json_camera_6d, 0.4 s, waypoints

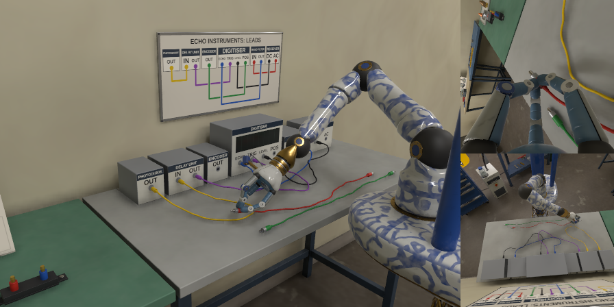R 34 152 1115, -68 69 -23, 47 66 59, 1, tips 0 -4 143, 11 2 145, -10 2 146. Base. Camera 1435, 2 -95 -33
{"arm": {"position": [0.034, 0.152, 1.115], "rotation": [-0.560, -0.292, 0.775, 0.469, 0.659, 0.588], "gripper": 0.001, "thumb": [0.000, -0.004, 0.143], "index": [0.011, 0.002, 0.145], "middle": [-0.010, 0.002, 0.146]}, "base": [0.000, 0.000, 0.000]}

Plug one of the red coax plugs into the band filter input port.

{"arm": {"position": [0.054, 0.109, 1.143], "rotation": [-0.451, -0.306, 0.838, 0.508, 0.684, 0.523], "gripper": 0.000, "thumb": [0.000, 0.003, 0.139], "index": [-0.007, -0.004, 0.134], "middle": [0.010, -0.006, 0.133]}, "base": [0.000, 0.000, 0.000]}
